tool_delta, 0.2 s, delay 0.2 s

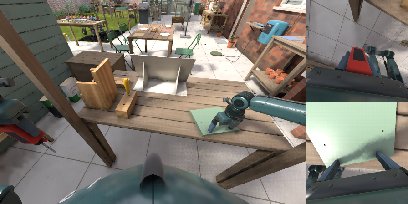R 363 510 326, 0 100 0, 99 0 15, 110. L -399 312 186, 2 100 0, 100 -2 1, 42. Base. Head 0 44. Camera 540, 0 69 72, 100 0 0

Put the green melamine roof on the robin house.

R500533518500499464501 L502502498500500500490 B500500500
